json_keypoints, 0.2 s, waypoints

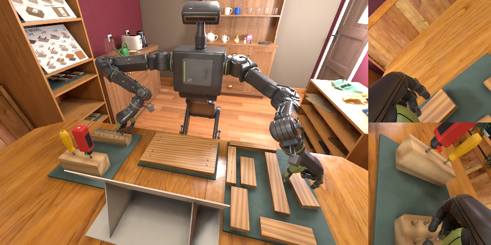R 405 -313 843, 0 -19 -98, 83 -55 11, 5, tips 17 32 107, 18 61 108, 6 44 74, -10 40 66, -22 39 60. L 582 453 887, -1 0 -100, -5 -100 0, 45, tips 15 -5 124, 15 -88 126, 6 -43 75, -9 -40 66, -22 -39 60. Base. Camera 1055 164 1397, -81 -20 -56, -24 97 0
{"right": {"points": [404.5, -289.5, 960.3, 394.5, -305.9, 841.2, 415.2, -319.7, 844.0], "thumb": [17.3, 32.5, 106.8], "index": [18.3, 61.3, 108.2], "middle": [6.2, 43.7, 74.4], "ring": [-9.8, 40.2, 66.2], "little": [-21.5, 39.0, 59.6]}, "left": {"points": [583.1, 453.4, 1006.6, 580.7, 420.4, 886.7, 583.9, 485.7, 886.5], "thumb": [15.1, -5.4, 124.2], "index": [15.2, -88.4, 125.5], "middle": [6.1, -43.3, 74.6], "ring": [-9.5, -40.4, 66.2], "little": [-21.6, -39.4, 60.0]}, "base": [0.0, 0.0, 0.000]}

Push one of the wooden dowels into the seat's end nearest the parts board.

{"right": {"points": [404.3, -289.0, 960.2, 394.3, -305.8, 841.1, 415.7, -319.6, 844.1], "thumb": [17.3, 31.5, 106.2], "index": [18.0, 61.0, 107.5], "middle": [5.9, 43.7, 74.6], "ring": [-10.3, 40.3, 66.2], "little": [-21.1, 38.3, 59.6]}, "left": {"points": [582.0, 505.8, 969.4, 586.6, 474.2, 849.2, 576.7, 538.6, 849.6], "thumb": [15.2, -5.3, 124.2], "index": [15.2, -88.6, 125.5], "middle": [6.1, -43.3, 74.1], "ring": [-9.5, -40.4, 65.8], "little": [-21.3, -39.5, 59.5]}, "base": [-0.2, 0.2, 0.000]}
